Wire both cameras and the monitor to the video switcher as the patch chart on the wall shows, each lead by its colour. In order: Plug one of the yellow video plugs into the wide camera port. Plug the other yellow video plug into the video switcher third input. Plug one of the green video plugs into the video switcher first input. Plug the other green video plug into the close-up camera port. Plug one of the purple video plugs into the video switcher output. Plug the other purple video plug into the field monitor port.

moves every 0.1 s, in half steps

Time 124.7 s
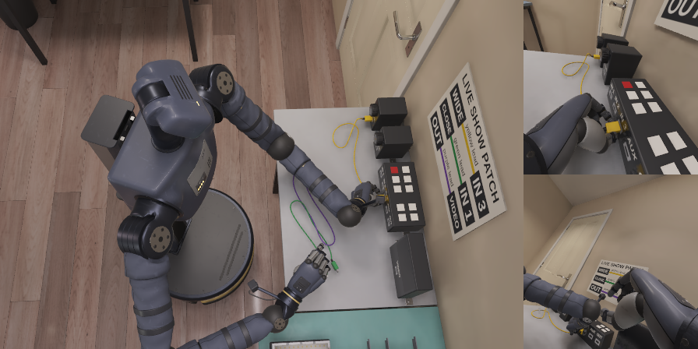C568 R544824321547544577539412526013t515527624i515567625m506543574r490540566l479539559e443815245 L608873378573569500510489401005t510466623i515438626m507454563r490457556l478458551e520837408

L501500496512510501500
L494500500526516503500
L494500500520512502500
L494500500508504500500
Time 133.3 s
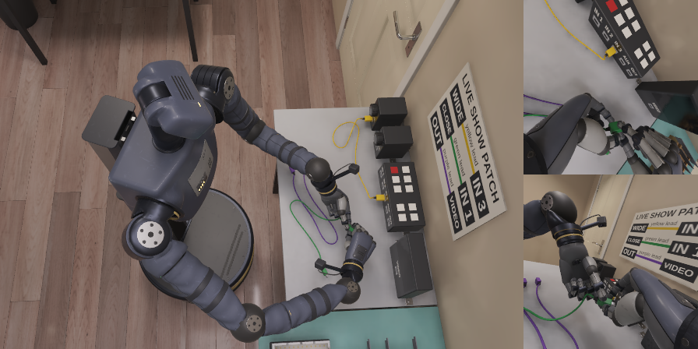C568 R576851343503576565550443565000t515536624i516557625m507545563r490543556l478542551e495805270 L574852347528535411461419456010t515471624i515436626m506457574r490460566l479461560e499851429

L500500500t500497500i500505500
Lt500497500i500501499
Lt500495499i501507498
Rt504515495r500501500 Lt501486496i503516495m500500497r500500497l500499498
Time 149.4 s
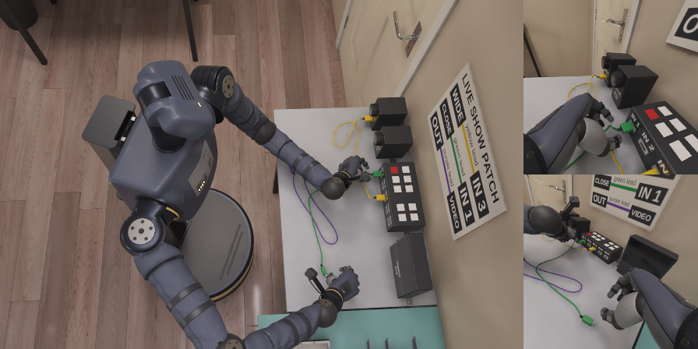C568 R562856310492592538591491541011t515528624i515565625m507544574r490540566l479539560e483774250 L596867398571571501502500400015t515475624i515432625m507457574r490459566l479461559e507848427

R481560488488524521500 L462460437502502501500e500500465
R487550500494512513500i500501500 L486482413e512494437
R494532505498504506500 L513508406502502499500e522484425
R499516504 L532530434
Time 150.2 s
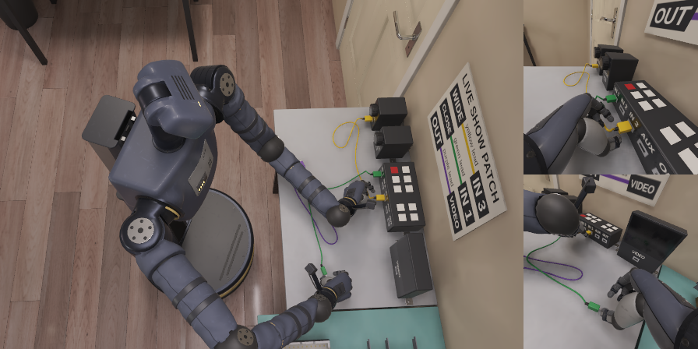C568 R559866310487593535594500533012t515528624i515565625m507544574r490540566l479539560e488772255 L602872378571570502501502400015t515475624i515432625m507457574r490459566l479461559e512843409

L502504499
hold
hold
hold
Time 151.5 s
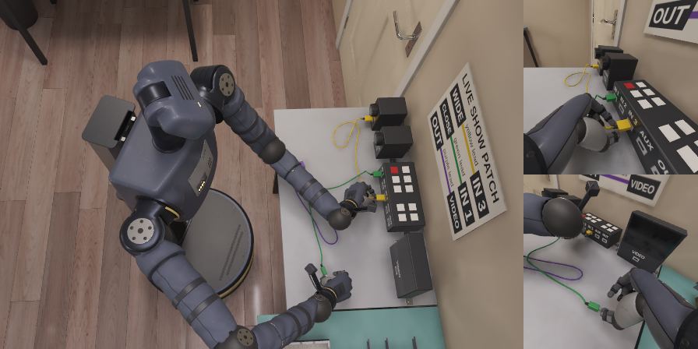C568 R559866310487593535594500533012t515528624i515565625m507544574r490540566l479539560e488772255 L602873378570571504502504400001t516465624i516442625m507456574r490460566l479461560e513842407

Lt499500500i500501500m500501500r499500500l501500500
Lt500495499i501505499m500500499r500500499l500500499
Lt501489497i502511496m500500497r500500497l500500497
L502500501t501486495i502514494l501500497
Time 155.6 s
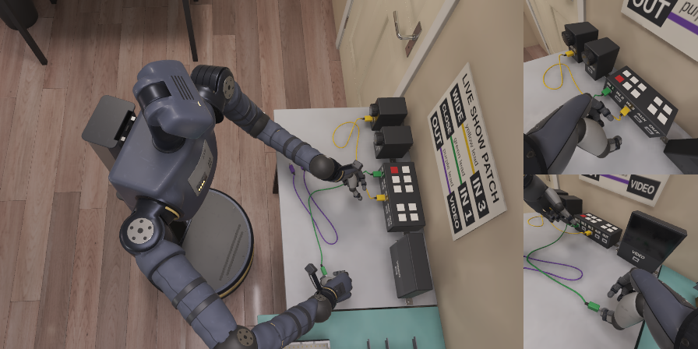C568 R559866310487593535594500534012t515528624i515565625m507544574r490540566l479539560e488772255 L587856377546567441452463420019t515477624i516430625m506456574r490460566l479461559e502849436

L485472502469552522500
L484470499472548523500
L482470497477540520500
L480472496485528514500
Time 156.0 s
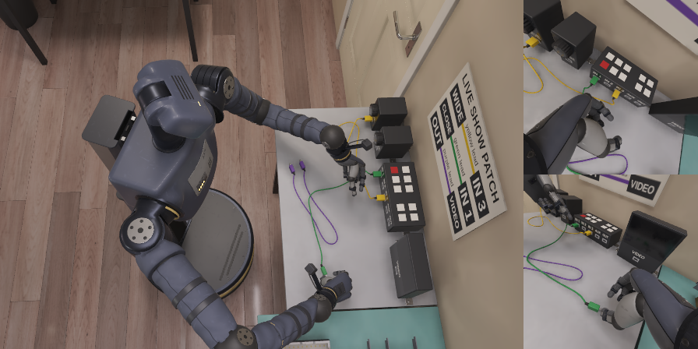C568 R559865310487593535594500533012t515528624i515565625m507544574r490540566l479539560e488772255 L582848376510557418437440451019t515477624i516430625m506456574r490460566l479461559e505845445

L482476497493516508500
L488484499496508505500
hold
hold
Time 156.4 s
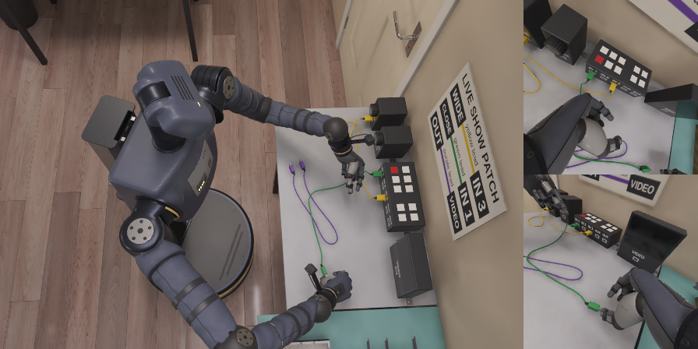C568 R559866310487593535594500533012t515528624i515565625m507544574r490540566l479539560e488772255 L579845375501554416436436458019t515477624i516430625m506456574r490460566l479461559e506844447

hold
hold
L501502498
hold
hold
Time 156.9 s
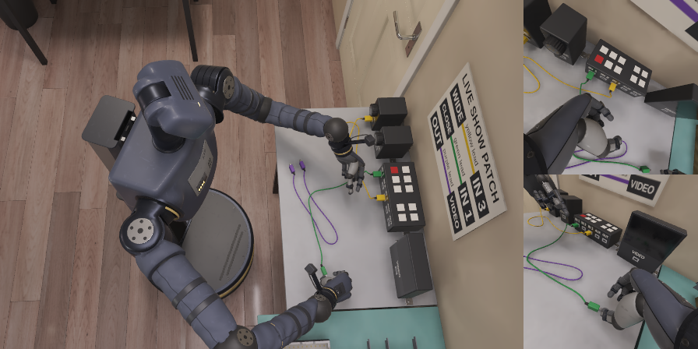C568 R559866310487593535594500533012t515528624i515565625m507544574r490540566l479539560e488772255 L580845375501554416436436458019t515477624i516430625m506456574r490460566l479461559e506844446

R498518506
R494536513
R492548519
R494548519
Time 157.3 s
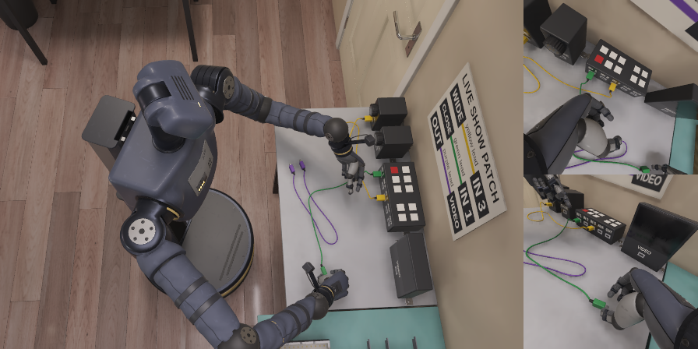C568 R558874313487593535594500534012t515528624i515565625m507544574r490540566l479539560e490777256 L580845375501554416436436458019t515477624i516430625m506456574r490460566l479461559e506844446

R496538513
R496522507
R496510505
hold
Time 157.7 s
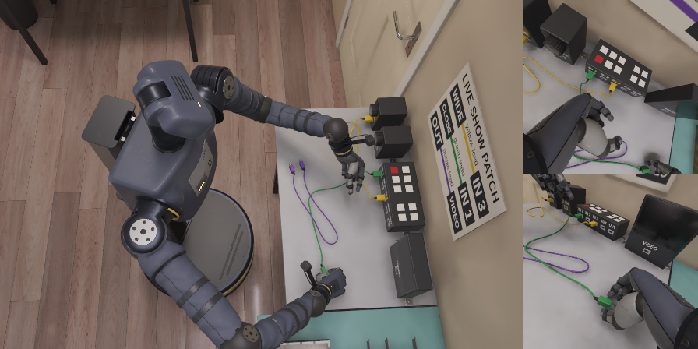C568 R558878314487593535594500534012t515528624i515565625m507544574r490540566l479539560e491781257 L580845375501554416436436458019t515477624i516430625m506456574r490460566l479461559e506844446

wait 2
R500502500t500505500i500496500
hold
Rt500505500i500496500
Rt500504500i501496500
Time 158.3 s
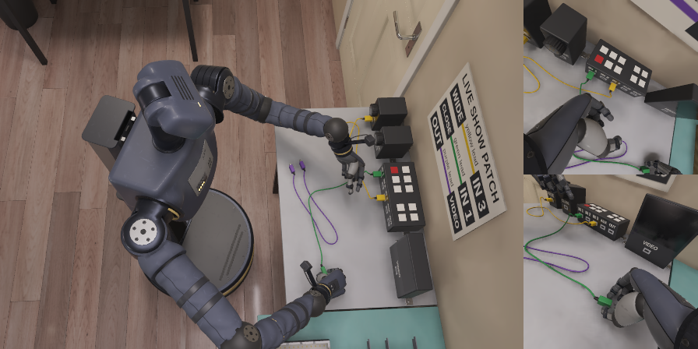C568 R558878314487593535594500533006t515532624i515562625m507544574r490540566l479539560e491781257 L580845375501554416436436458019t515477624i516430625m506456574r490460566l479461559e506844446

Rt500504500i501496500
Rt500504500i501496500
Rt500501500i500497500
R498496499t500506498i500494498m500500499r500500499l500500499
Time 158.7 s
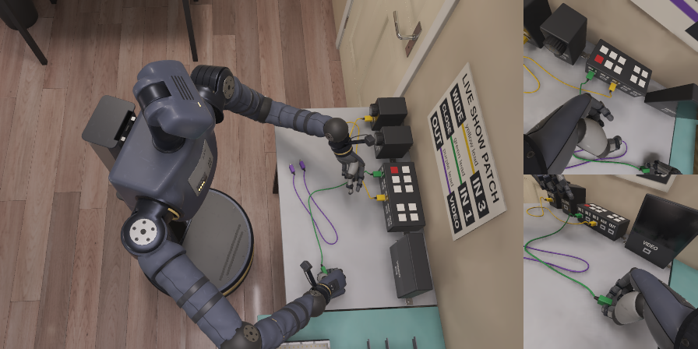C568 R558878314487593535594500533002t515535625i516559626m507544574r490540566l479539560e491781257 L580845375501554416436436458019t515477624i516430625m506456574r490460566l479461559e506844446

R499470502501498498500t501512496i502488496m500500497r500500497l501500497
R504438509502498492500t502518493i503484493
R515418536510492474500t502517494m500500497r500500497
R524418561519486458500t502517494i503484494m500500497r500500497l501500497
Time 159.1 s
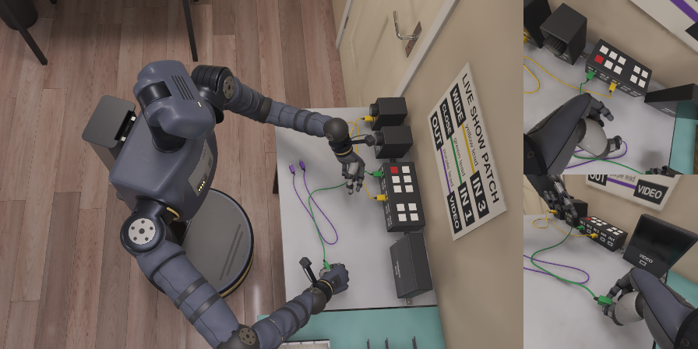C568 R559867318495592538593490536000t515536624i516558625m507544572r490540564l479539557e488777255 L580845375501554416436435458019t515477624i516430626m506456574r490460566l479461559e506844446

R529442571522484452500i502484494m500500497r500500497
R533468572524486453500m500500497r500500497
R537482573524486453500m500500497r500500497l500500498e459660526
R541488581527486452500e472664561
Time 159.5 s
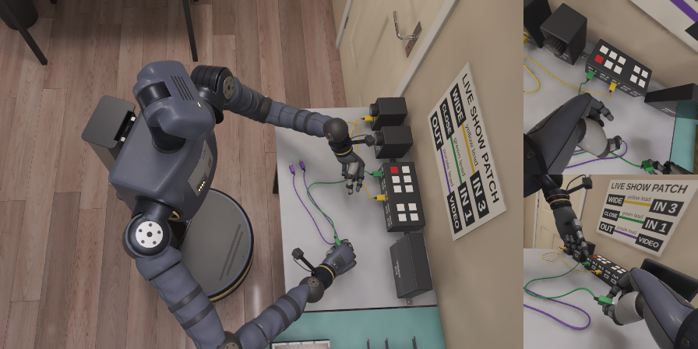C568 R568857335521582554577453542000t515536624i516558625m507544568r490540560l479539554e480803254 L580845375501554416436436458019t515477624i516430626m506456574r490460566l479461559e506844446

R543490590529486452500m500500497r500501497l500501498e484654591
R541490587524490461500
R540488578519494472500m500500497l500501498
R530488561513496485500
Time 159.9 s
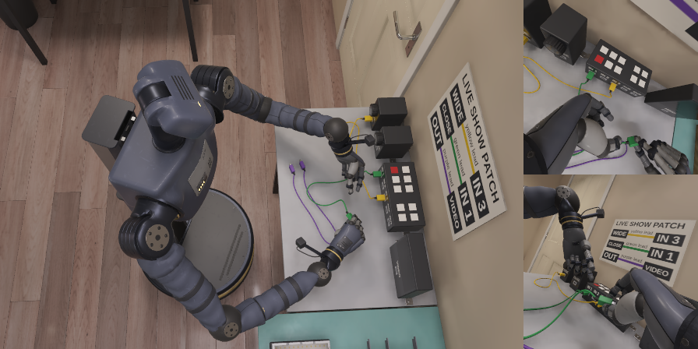C568 R578853354537563569556426537000t515536624i516558625m507544565r490541558l479540552e480827274 L580845375501554416436436458019t515477624i516430625m506456574r490460566l479461559e506844446

R518490539506498493500m500501498r499501499l500501499
R508492517
hold
Rr500502499l500501499
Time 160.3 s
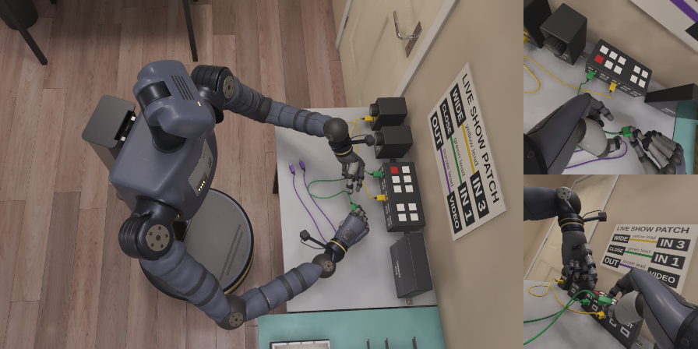C568 R580851359538560571553423536000t515536624i516558625m507545563r490541557l478541551e483829279 L580845375501554416436436458019t515477624i516430625m506456574r490460566l479461559e506844446

R499500502
hold
hold
L500510485494500500500
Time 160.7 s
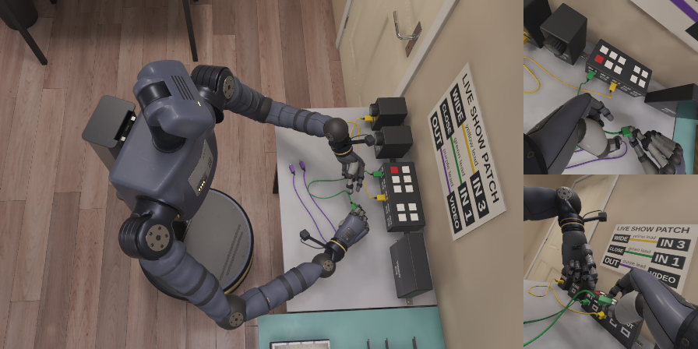C568 R580851360538560571553424536000t515536624i516558625m507545563r490543556l478542550e483829279 L580845375501554416436435458019t515477624i516430626m506456574r490460566l479461559e506844446

L500522471488502499500
L501526461488502499500
L502526459492500500500
L501520467
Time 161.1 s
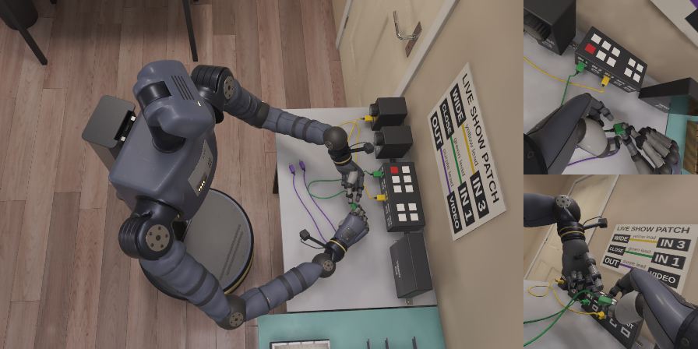C568 R580851360538560571553424536000t515536624i516558625m507545563r490543556l478542550e483829279 L580850367500547412436433464019t515477624i516430626m506456574r490460566l479461559e503847442

L499510481498500499500
L498504491
hold
L501500498
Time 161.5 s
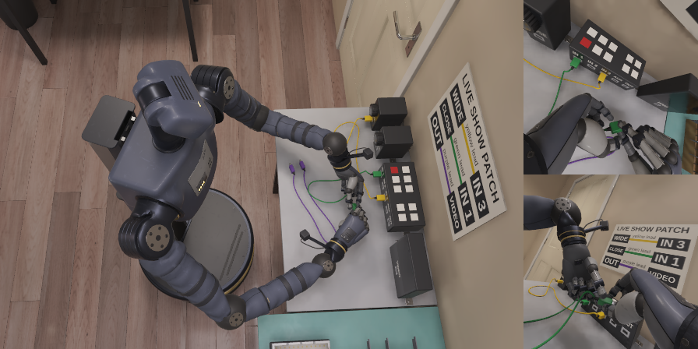C568 R580851360538560571553424536000t515536624i516558625m507545563r490543556l478542550e483829279 L580852365500546411436432464019t515477624i516430625m506456574r490460566l479461559e503848440

hold
L500498500
hold
hold
L500500500
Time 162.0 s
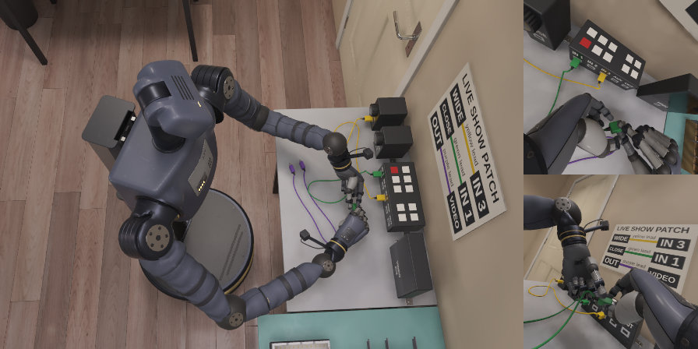C568 R580851360538560571553424536000t515536624i516558625m507545563r490543556l478542550e483829279 L580852364500546411435432464019t515477624i516430625m506456574r490460566l479461559e503848440

L500500500502500501500t500496500i499505500
L500500500504496501500
Lt500496500i500505500
Lt500496500i500506500
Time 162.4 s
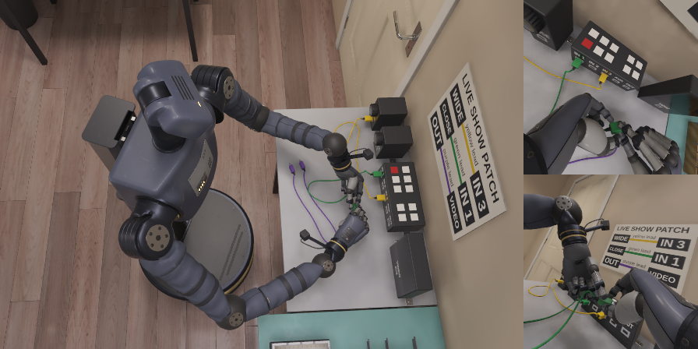C568 R580851360538560571553424536000t515536624i516558625m507545563r490543556l478542550e483829279 L580852365502548412437433462013t515473624i515434626m506456574r490460566l479461559e503848440

Li501506500
Lt500497500i500506500
Lt500497500i500502499
Lt500499500i500504499
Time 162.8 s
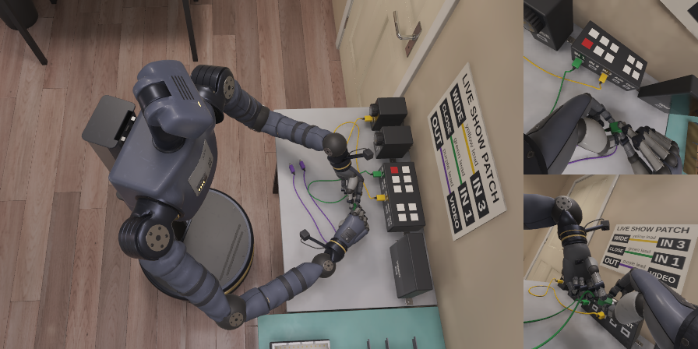C568 R580851360538560571553424536000t515536624i516558625m507545563r490543556l478542550e483829279 L580852365502548412436433462009t515470624i515438626m506456574r490460566l479461559e503848440

Lt501491498i502512497m500500499r500500499l500500499
Lt501483494i503520493m500500497r500500497l500500497
Lt502477492i504525490
Rt501509497i501492497 Lt503469487i506533484m500500497r500500497
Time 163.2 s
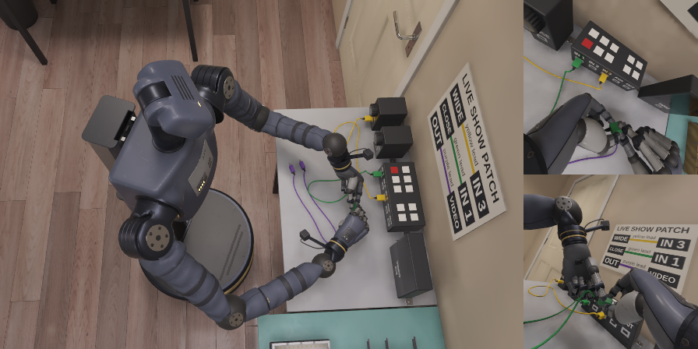C568 R580851360538560571553423536000t515536624i516558625m507545563r490543556l478542550e483829279 L580852365502548412437433462006t515469624i517440626m506456572r490460564l479461557e503848440

R498500499t500499500i500499500 Lt503468486i505535482m500500497r500500497l501499498
Rt501498500i500501500 L500496500500500500500t504468486m500500497l501499498
Rt501498500i500503500 Li504536481m500500497r500500497l501499498
Rt500497500i500504500 Lt506467485m500500497r500500497l500500498
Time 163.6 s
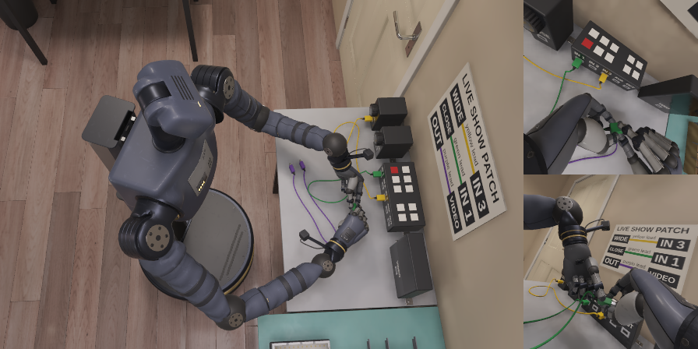C568 R580851360538560571553423536004t515534624i516559625m507545563r490543556l478542550e483829279 L580852365502548412437433462005t513468624i516440626m506456568r490460561l479460555e503847439

Rt500493500i499507500m500500502r500499502l500499501
Rm500499506r500500504l501498505 Lt507465484i507536481m500500497r500499497l500500498
Rm500499504r500499504l500499504
Rm499499507r500498506l501498504 Lm500500497l500499498
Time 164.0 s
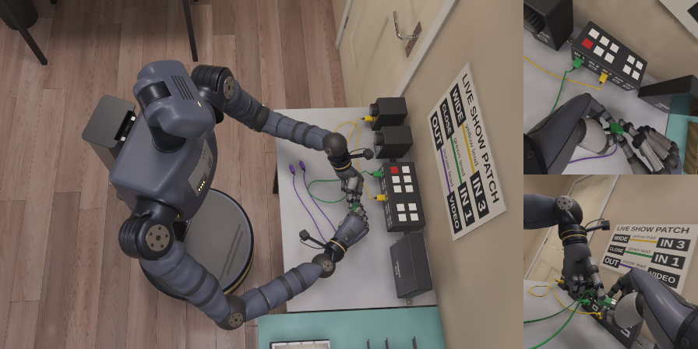C568 R580851360538560571553424536013t515527624i515566625m507544567r490542559l478540554e483829279 L580852365502548412437433462006t512469624i516441626m506456565r490459558l479460552e503847440

Rl500499504
Rm500500505r500500503l501499504 Lt507464484m500499498r499499499
R500500500m500500502r500500502l500500503
R495490488m500500502r500500502
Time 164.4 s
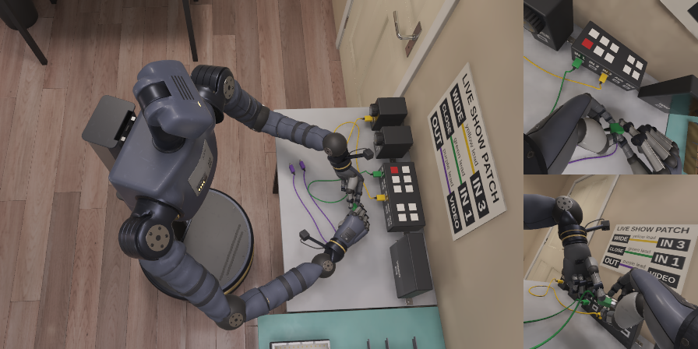C568 R580851360538560571553424536014t515527624i515567625m506544572r490541564l479539558e483829279 L580852365502548412437433462006t512469624i516441626m506455563r490458557l478459551e503847440

R482472468m500500502l500500501
R474452453 L500504513500498500500
R473434450r500500501 L504510537503494497500
R478434460 L505516568507486492500
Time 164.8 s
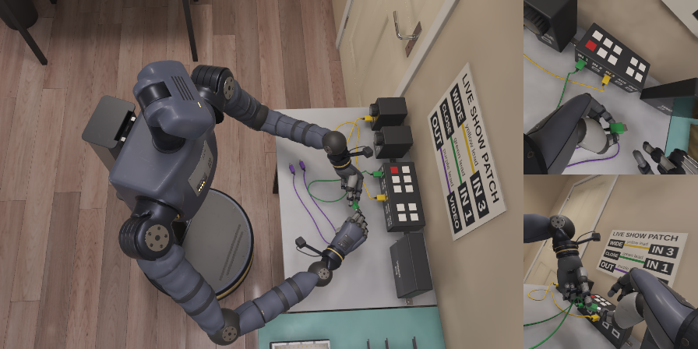C568 R576842351538560570553423536014t515527624i515567625m506543574r490541565l478539559e479823267 L581853368504549413437434460006t512469624i516441626m506455563r490458557l478459551e502848442

R486452477 L504522595513472485500
R495474490 L502524607520460481500e440506547
L497520603526454481500
L495518594531450480500
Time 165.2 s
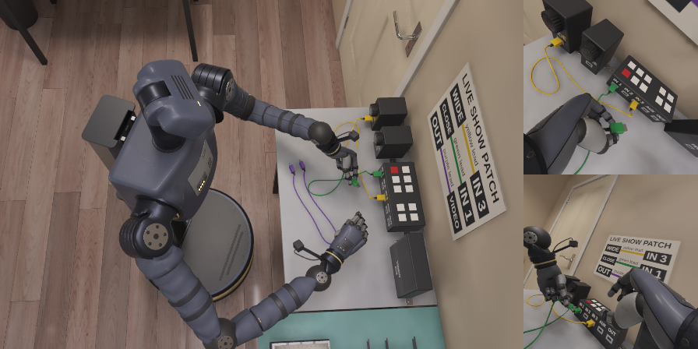C568 R574835348538560571554424536014t515527624i515567625m506543574r490541566l478539559e477818262 L582858391533558426443449435006t512469624i516441626m506455563r490458557l478459551e489849452

R501500498 L498520587532448482500
L501520582534446485500
L507520577537446488500e491510472
R500500500 L517524572538448492500e515508469
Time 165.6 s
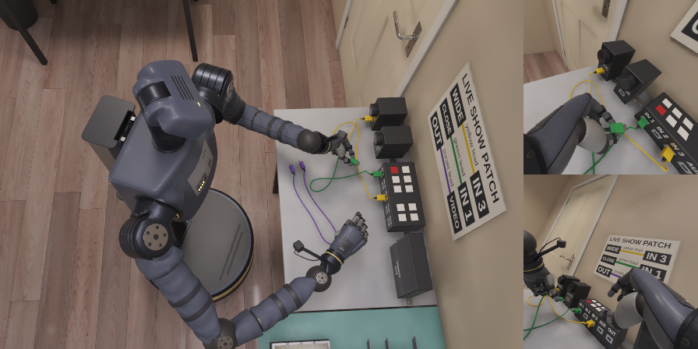C568 R574835347538560571553424536014t515527624i515567625m506543574r490540566l478539559e477818262 L584863411563567462470475408006t512469624i516441626m506455563r490458557l478459551e482852448

L530530567537448496500e535506458
L544534555532454499500e549500454
L558534538523468500500
L556528521512482501500
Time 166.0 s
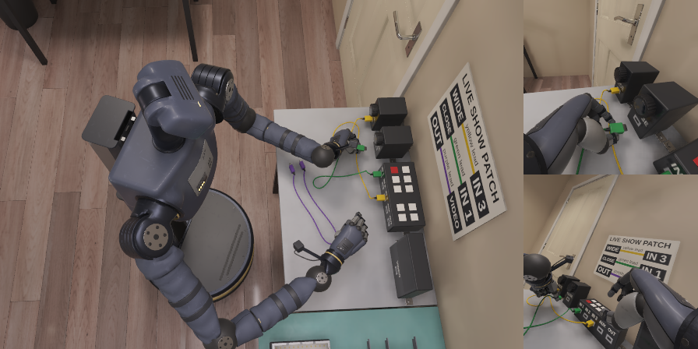C568 R574835347538560571553424536014t515527624i515567625m506543574r490541566l478539559e477818262 L593870425571571500501498400006t512469624i516441626m506455563r490458557l478459551e492852440

L541518508
L522510502
L508504500
hold
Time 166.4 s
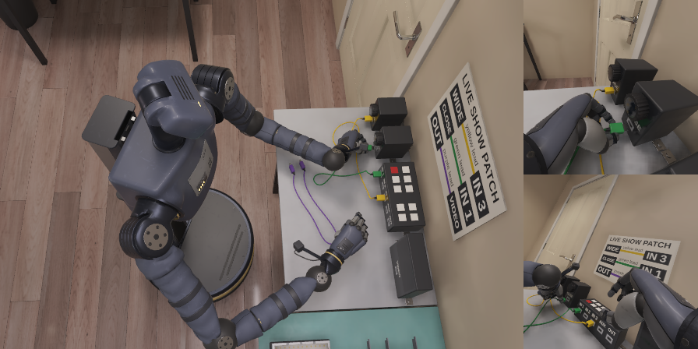C568 R574835347538560571553424536014t515527624i515567625m506543574r490541566l478539559e477818262 L599873426570571503505500400006t512469624i516441626m506455563r490458557l478459551e497851437

hold
hold
L502498501498496499500
L504498501494492498500
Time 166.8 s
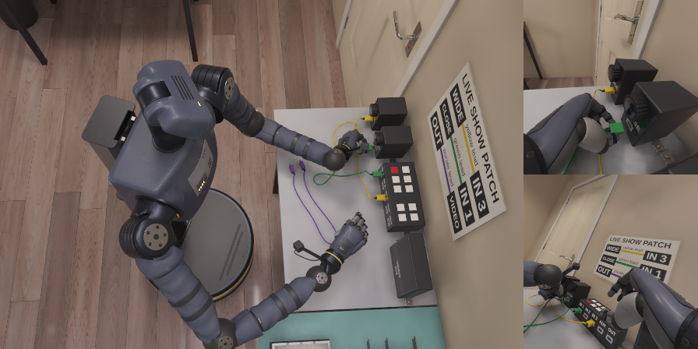C568 R574835347538560571553424536014t515527624i515567625m506543574r490540566l478539559e477818262 L600873426571571503507498400006t512469624i516441626m506455563r490458557l478459551e497851436

L504498501493488496500
L504500501493488496500
L504498501494490498500
L504498501496494499500
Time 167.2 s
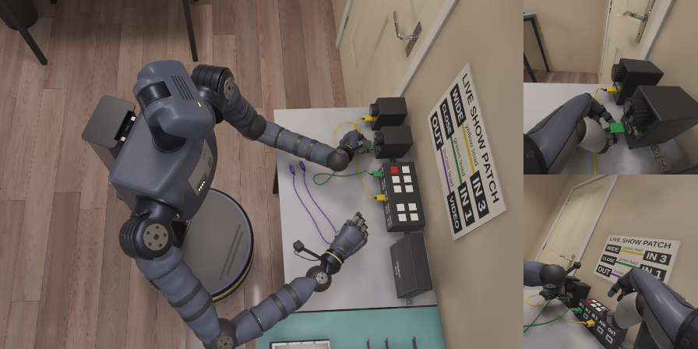C568 R574835347538560571553424536014t515527624i515567625m506543574r490540566l478539559e477818262 L601872427572569506514493401006t512469624i516441626m506455562r490458557l478459551e498851433

hold
hold
hold
L502500501498498499500
L504500501
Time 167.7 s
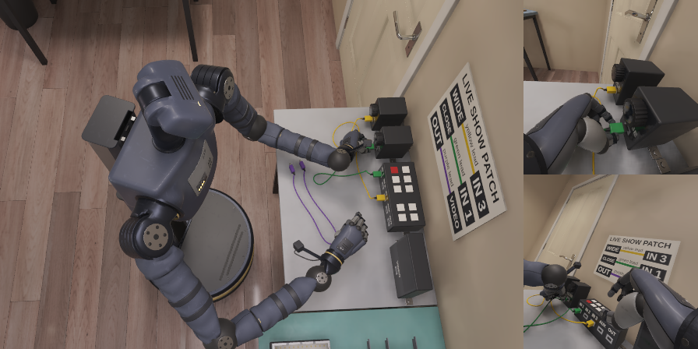C568 R574835347538560571553424536014t515527624i515567625m506543574r490540566l478539559e477818262 L601872427572569506516492402006t512469624i516441626m506455563r490458557l478459551e499850432

L506500502
L506500500
L509498498496498501500
L513498500492496500500
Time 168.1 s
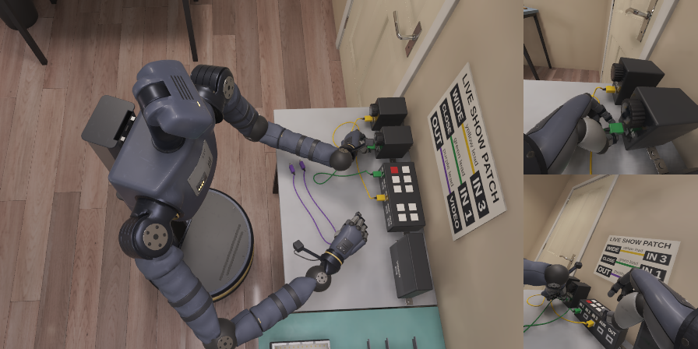C568 R574835347538560571553423536014t515527624i515567625m506543574r490541566l478539559e477818262 L603872427572569505517490402006t511468624i516441626m506455563r490458557l478459551e500850432

L511500499
L509500498496500499500
L509500498498500499500
L507500498
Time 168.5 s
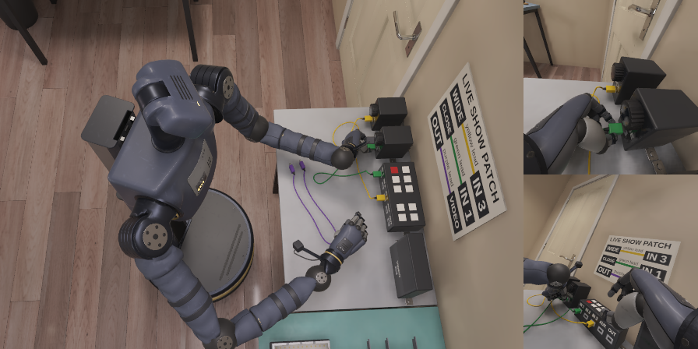C568 R573835347538560571553423536014t515527624i515567625m506543574r490541566l478539559e477818262 L603872427572569505518488402005t509468624i516441626m506455563r490458557l478459551e501850431

hold
L514500496494498498500
L521500494488494499500
L521498494488494497500
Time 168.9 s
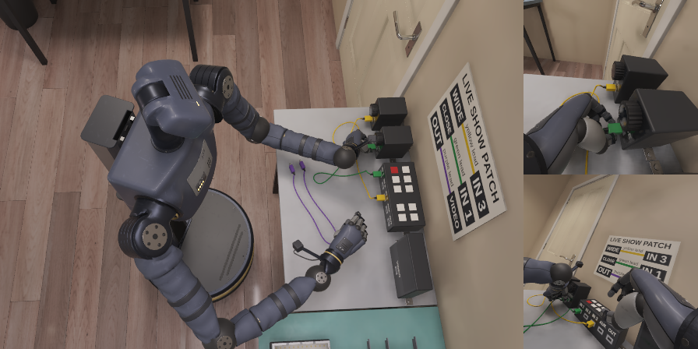C568 R573834347538560571553423536014t515527624i515567625m506543574r490540566l478539559e477818262 L604872426572569503521483404005t507467623i516440626m506455563r490458556l478459551e502850429

L521496494492496498500
L517500490494498498500i508538480r500499499l500499500
L514500487494500498500
L516502488
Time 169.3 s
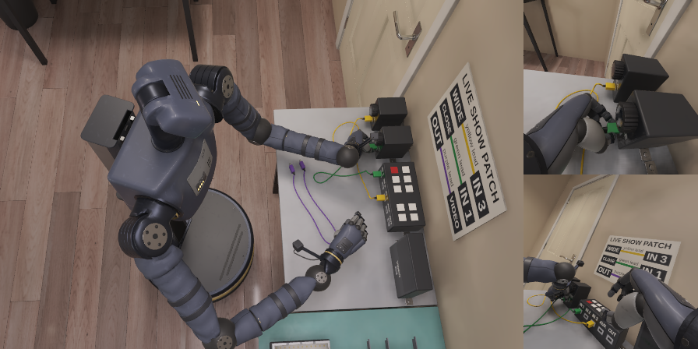C568 R573834348538560571553423536014t515527624i515567625m506543574r490541566l478539559e477818262 L605872426572569503524479405004t507465623i515439627m506455563r490457556l478458551e503849428

L516504488497502497500
L515506490
L514504494e509496505
L515504492498502499500
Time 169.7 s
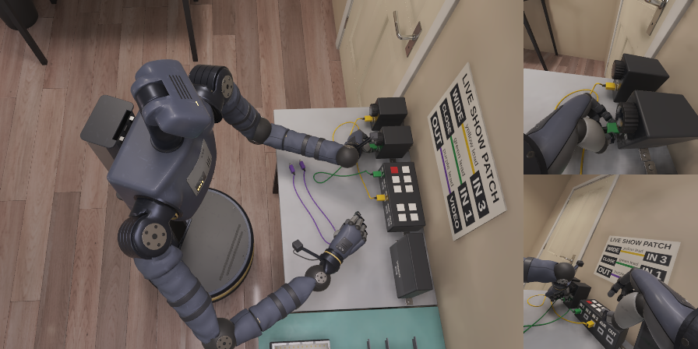C568 R573834347538560571553423536014t515527624i515567625m506543574r490540566l478539559e477818262 L605872426573569503524478405004t506465623i515439627m506455562r490457556l478458551e503849428

L515502490
hold
hold
L504504495512510501500
L494504500524518503500
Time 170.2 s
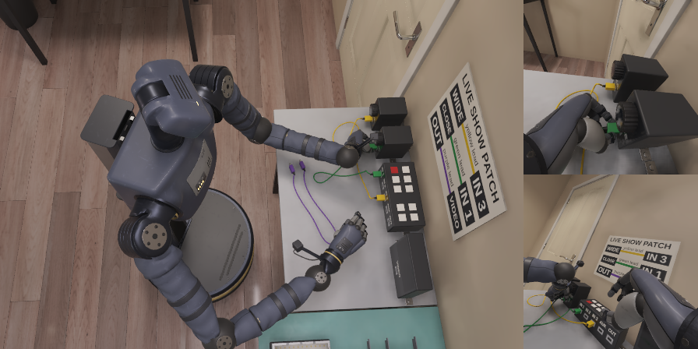C568 R573835347538560571553423536014t515527624i515567625m506543574r490541566l478539559e477818262 L605872426572569504522482404004t507466623i515439627m506455562r490457556l478458551e503849429

L493504502518514501500
L495502503508506500500
R498498501 L495500503
R499498502
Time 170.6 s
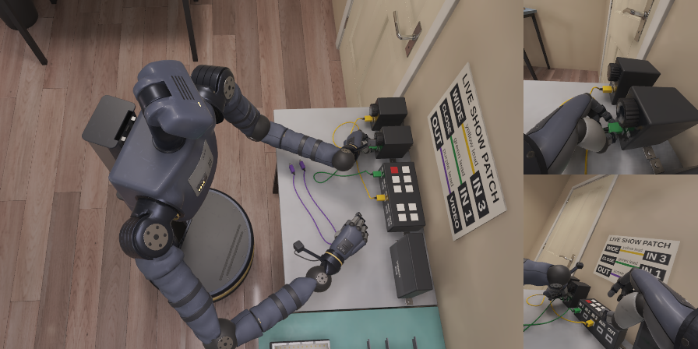C568 R574835347538560571554424536014t515527624i515567625m506543574r490541566l478539559e477818262 L604872426572569505516491402005t510466624i516439627m506455562r490457556l478458551e502849432

L495502503
R499500502
hold
hold
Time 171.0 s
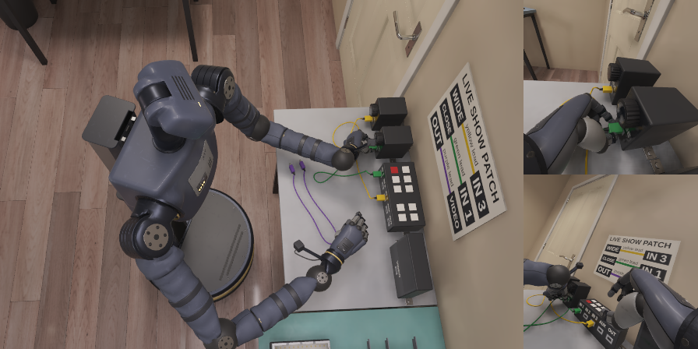C568 R574835347538560571554424536014t515527624i515567625m506543574r490541566l478539559e478818262 L604872427572569505515491402005t510467624i516440627m506455562r490457556l478458551e501850432

R490502478499506504500t500497500i500503500 L496500501t507473490i505530487
R481504457497512510500 Lt502490498i501511497
R476502445496524520500 Lt500501500i500499500
R476502447498534529500 Lt500501500i499497500
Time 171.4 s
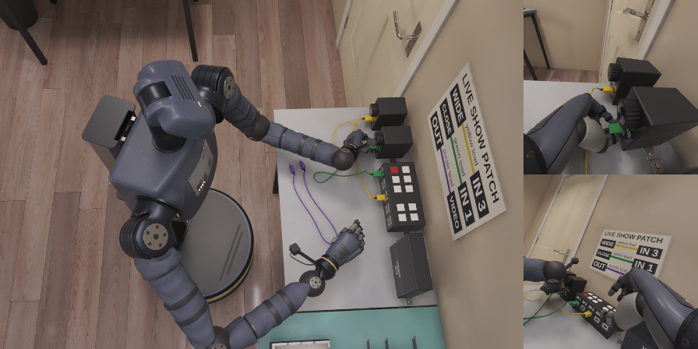C568 R571836340540564566563429531018t515524624i515569625m506544574r490541566l478539559e473813255 L604872427572569505516491402007t509469624i516439627m506455562r490457556l478458551e501850432

R480502455499540531500 Lt500502499i499496499
R484502462501540534500 L496498501t500503499i499496499
R485502464503540534500 L478480496t503509500i500490499m500501505r500502504l501502502
R487504465505540533500 L463458485501506502500t504508500i500493499m500501504r500501504l500501503
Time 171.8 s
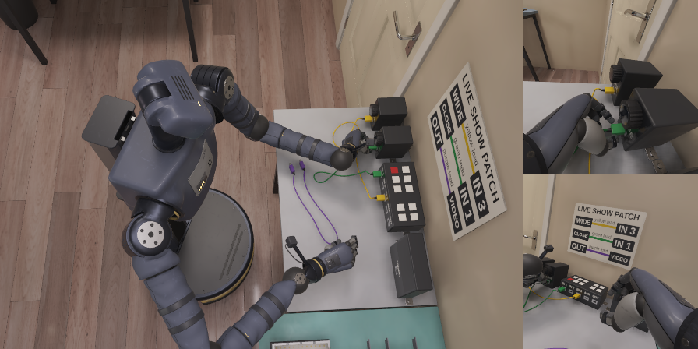C568 R567837330541574554585448507018t515524624i515570625m506544574r490541566l478539559e471797247 L602871427572569505516491402014t510473624i515434626m506455563r490458557l478458551e500850432

R487504467508540531500e507454490 L466446451503528505500t504504501m500501508r500502507l501502506e482506518
R487502467509540532500e508462494 L479446415504550507500t503500500m500500506l500500504e494502519
R488502469512540531500e505474497 L485456396505560510500t502498500i500501500m500500506r500500504l500501502e502498515
R489504472514540529500e504482499 L484468389507564510500m500501503r500500502l500500502e505494512
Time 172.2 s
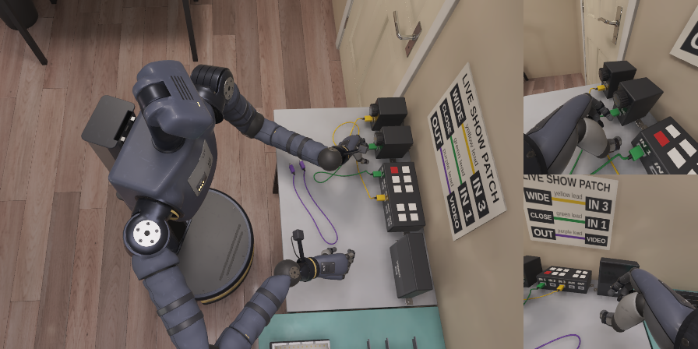C568 R564837323538579548592470476018t515524624i515570625m506544574r490541566l478539559e472789245 L596860409566574485484494401020t514477624i515429625m506456571r490459563l478460557e498851435

R489504472517540528500e502488499 L476474391510568509500m500500502r500500502e506494516
R488502469519540526500e501494498 L464478396512568510500m500500502e505496518
R488504469522540525500e497496497 L449480402512568508500r500500502l501500501e505494520
R488504469522540523500 L439482409514566508500e505492524
